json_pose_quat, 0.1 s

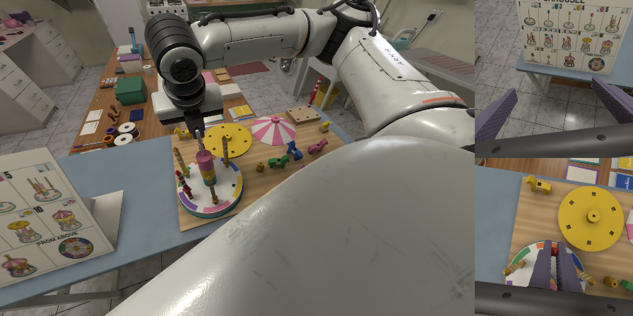R 468 -162 183, 37 -13 -92, -33 -94 0, 9. L 234 420 351, 65 0 -76, 0 -100 0, 128. Base. Head -37 52. Camera 130 -46 497, 49 -38 -78, -61 -80 0
{"right": {"position": [0.468, -0.162, 0.183], "rotation": [0.036, 0.965, -0.165, 0.200], "gripper": 0.009}, "left": {"position": [0.234, 0.420, 0.351], "rotation": [0.000, 0.939, -0.001, 0.343], "gripper": 0.128}, "base": [0.000, 0.000, 0.000], "head": [-0.651, 0.901]}

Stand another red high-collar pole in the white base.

{"right": {"position": [0.468, -0.162, 0.178], "gripper": 0.000}, "head": [-0.649, 0.901]}
